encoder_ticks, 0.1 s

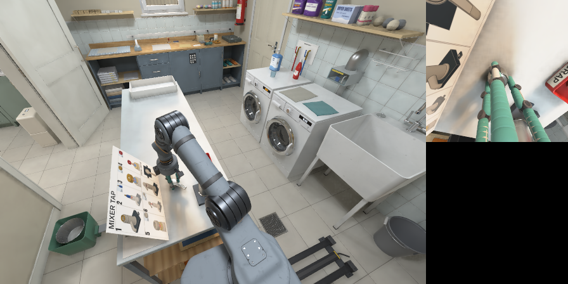R joints -7 -13 57 94 -8 32 -62, 594 162 877, 1 0 -100, 96 -27 1, 44. Torso joints 858. Base. Camera 17 140 1697, 68 -26 -69, -35 -94 0
1964,1898,2700,3122,1952,2416,1344,44,858,0,0,2048

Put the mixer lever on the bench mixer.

1964,1897,2690,3126,1951,2423,1343,34,858,0,0,2048
